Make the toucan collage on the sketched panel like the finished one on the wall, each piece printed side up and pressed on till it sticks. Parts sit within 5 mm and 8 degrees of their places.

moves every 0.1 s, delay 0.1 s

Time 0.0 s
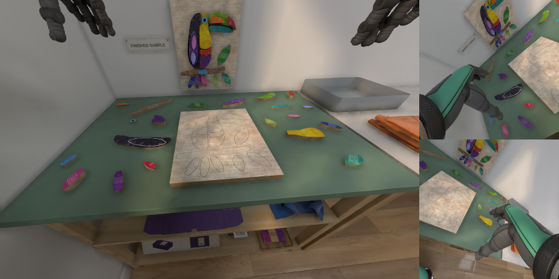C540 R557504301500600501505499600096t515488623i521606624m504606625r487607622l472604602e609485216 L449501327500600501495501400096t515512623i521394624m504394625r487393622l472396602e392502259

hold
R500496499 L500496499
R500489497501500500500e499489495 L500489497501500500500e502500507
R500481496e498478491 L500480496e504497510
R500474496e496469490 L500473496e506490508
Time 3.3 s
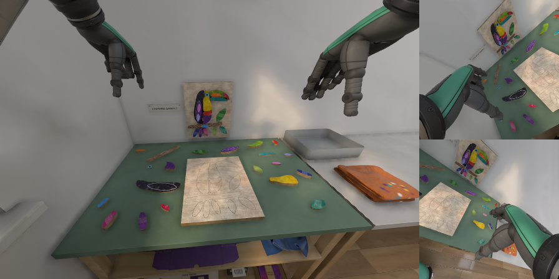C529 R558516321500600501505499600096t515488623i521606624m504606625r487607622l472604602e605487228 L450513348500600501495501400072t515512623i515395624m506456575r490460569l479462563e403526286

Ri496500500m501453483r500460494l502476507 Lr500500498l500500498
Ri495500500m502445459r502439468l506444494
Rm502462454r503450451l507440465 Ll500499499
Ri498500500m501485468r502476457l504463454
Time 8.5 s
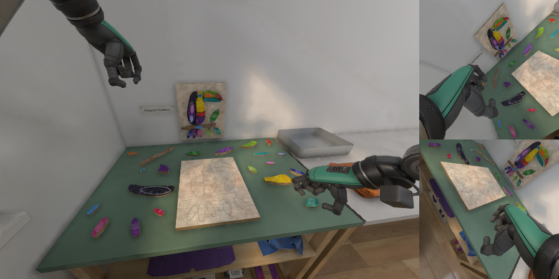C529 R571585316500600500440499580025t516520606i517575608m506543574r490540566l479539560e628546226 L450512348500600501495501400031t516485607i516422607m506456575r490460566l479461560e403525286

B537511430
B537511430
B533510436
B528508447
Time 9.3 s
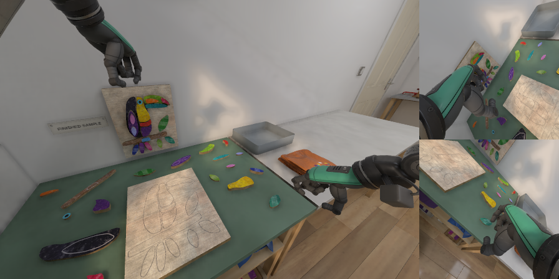C529 R571585315499600500440500580025t516520606i517575608m506543574r490540566l479539560e628546223 L450513348499600500495500400031t516485607i516422607m506456575r490460566l479461560e403525285

hold
hold
hold
hold
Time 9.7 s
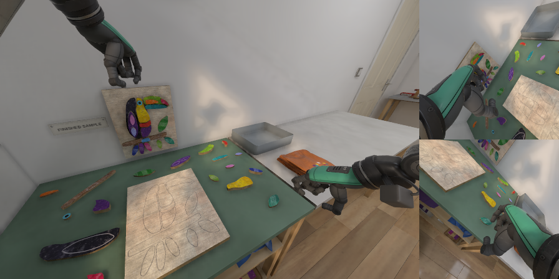C529 R571585316499600500440499580025t516520606i517575608m506543574r490540566l479539560e628546225 L450512348500600501495501400031t516485607i516422607m506456575r490460566l479461560e403525286

hold
hold
L496510503e493500495
Re500500500 L492523509499500500500e487506492
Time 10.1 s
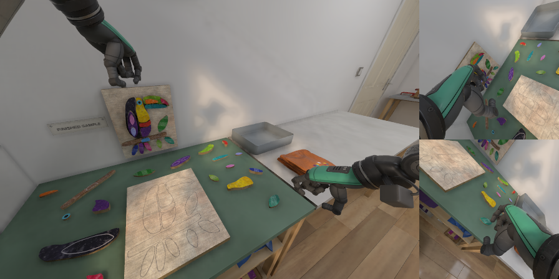C529 R571585316499600500440500580025t516520606i517575608m506543574r490540566l479539560e628546224 L450512348500600501495501400031t516485607i516422607m506456575r490460566l479461560e403525285

L488536514499499500500e485514491
Re500505500 L485545518499497500500
L484549520500495500500
L482556521500493500500
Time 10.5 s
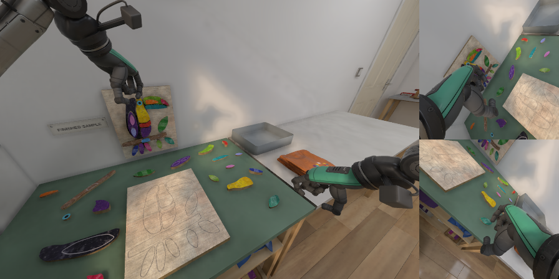C529 R571585316499600500440500580025t516520606i517575608m506543574r490540566l479539560e628545224 L447523352499600500496500400031t516485607i516422607m506456575r490460566l479461560e397530282

L482555521501492500500
L481556522501492500500
L482557522500492500500
L481557522500492500500
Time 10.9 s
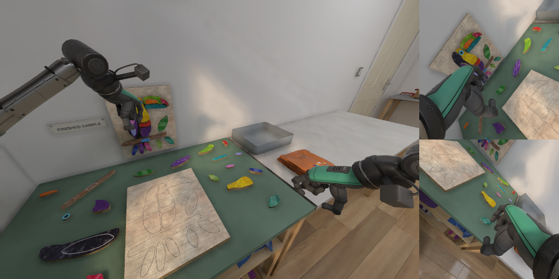C529 R571585316499600500440500580025t516520606i517575608m506543574r490540566l479539560e628546224 L439546361500600500506500400031t516485607i516422607m506456575r490460566l479461560e393540279

L481556522501492500500
L481556522501492500500
L482556522501491500500
L482556522500492500500
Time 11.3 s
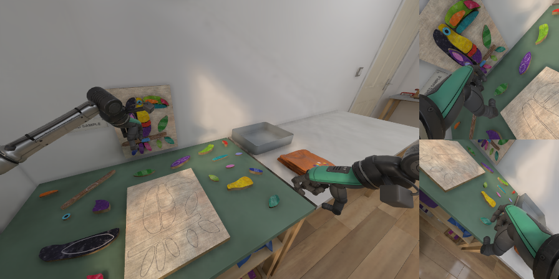C529 R571585316499600500440500580025t516520606i517575608m506543574r490540566l479539560e628546224 L430572372500600500519500402031t516485607i516422607m506456575r490460566l479461560e392549278

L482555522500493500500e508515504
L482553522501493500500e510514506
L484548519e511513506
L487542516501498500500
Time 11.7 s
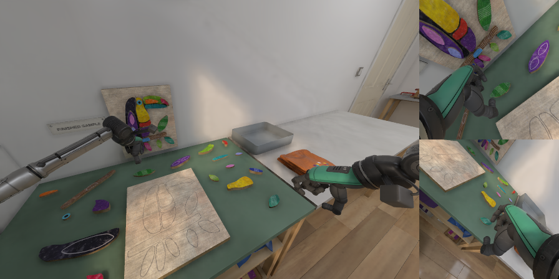C529 R571585316500600500440500580025t516520606i517575608m506543574r490540566l479539560e628546224 L424593380500600499528499404031t516485607i516422607m506456575r490460566l479461560e396556279

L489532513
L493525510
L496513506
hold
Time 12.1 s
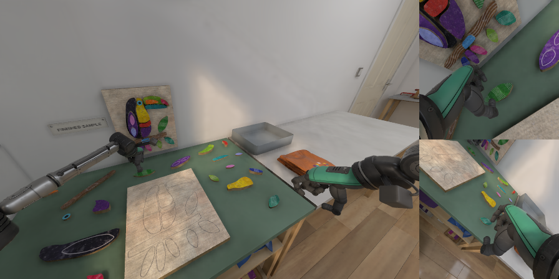C529 R571585316500600500440500580025t516520606i517575608m506543574r490540566l479539560e628546225 L418611387500600499531499405031t516485607i516422607m506456575r490460566l479461560e401560282

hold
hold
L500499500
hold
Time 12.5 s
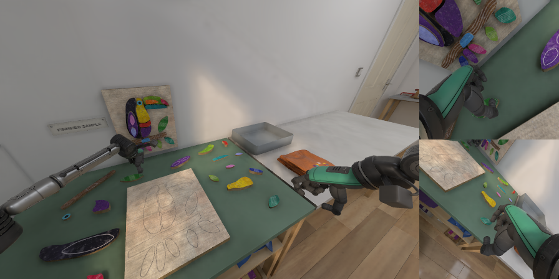C529 R571585316500600500440500580025t516520606i517575608m506543574r490540566l479539560e628546225 L418612388500600500531500405031t516485607i516422607m506456575r490460566l479461560e401561282

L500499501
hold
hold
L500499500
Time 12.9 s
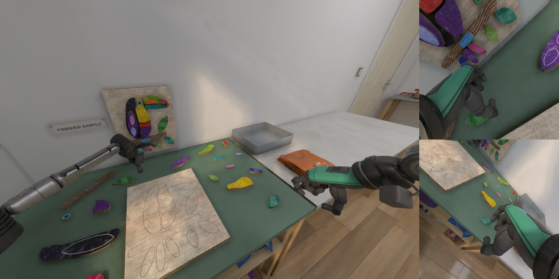C529 R571585316500600500440500580025t516520606i517575608m506543574r490540566l479539560e628546225 L418612388500600500531500405031t516485607i516422607m506456575r490460566l479461560e401561282

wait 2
L502490494
L504479488
L506468483
L507463479
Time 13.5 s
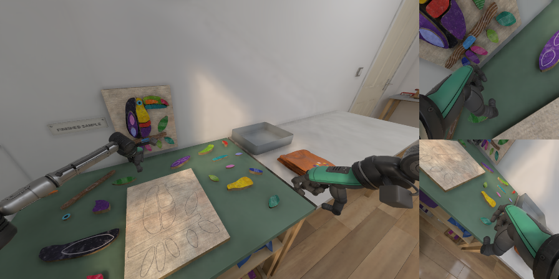C529 R571585316500600500440500580025t516520606i517575608m506543574r490540566l479539560e628546224 L419609386500600500531500405031t516485607i516422607m506456575r490460566l479461560e399560280

L508462478
L507464480
L506470483e490488494
L505477487
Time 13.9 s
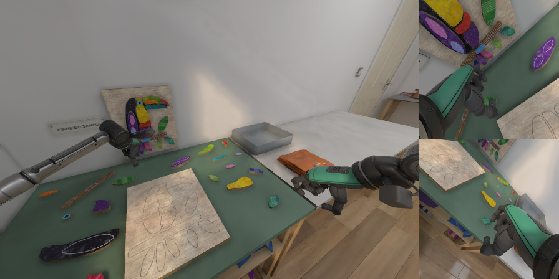C529 R571585316499600500440500580025t516520606i517575608m506543574r490540566l479539560e628546225 L422593377500600501531501405031t516485607i516422607m506456575r490460566l479461560e393556276

L503488493
L501495498
hold
hold
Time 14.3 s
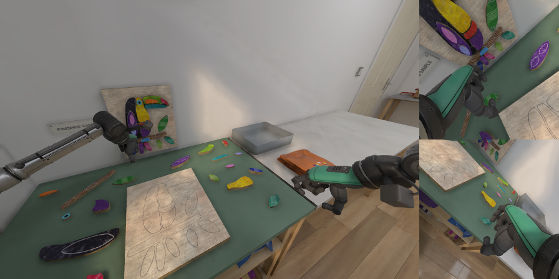C529 R571585316499600500440500580025t516520606i517575608m506543574r490540566l479539560e628546224 L423586374500600500531500405031t516485607i516422607m506456575r490460566l479461560e391553275

L493507500500500501500
L486515500499500502500
L479523499498500505500
L475527500497501509500
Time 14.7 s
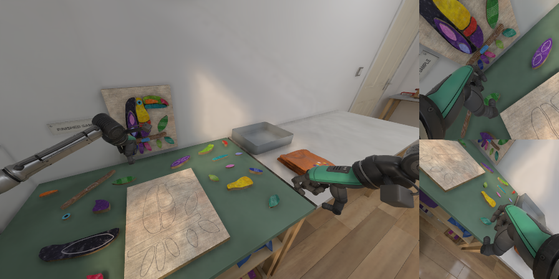C529 R571585316499600500440500580025t516520606i517575608m506543574r490540566l479539560e628546224 L420589374499600500531500405031t516485607i516422607m506456575r490460566l479461560e390553274

L472532500496501512500
L471533500496501513500
L472531500497501512500
L475527500497501509500
